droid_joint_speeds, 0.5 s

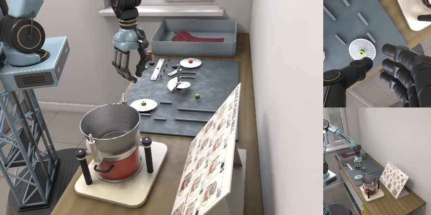R joints -41 32 -77 131 41 50 87, 476 -183 213, -2 -1 -100, -87 -49 2, 16, tips 0 -20 176, 30 17 178, 0 19 178, -30 17 178. Torso joints 485. Base. Camera 494 -1170 711, 6 83 -56, 99 -12 -7

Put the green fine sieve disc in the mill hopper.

[-0.02, -0.01, -0.03, -0.01, -0.02, 0.02, 0.02, 0.79, 0.000, -0.002, -0.001, 0.000, 0.002, -0.001, 0.000, 0.003, -0.001, 0.000, 0.002, -0.001, 0.000, 0.000, 0.000, 0.000]
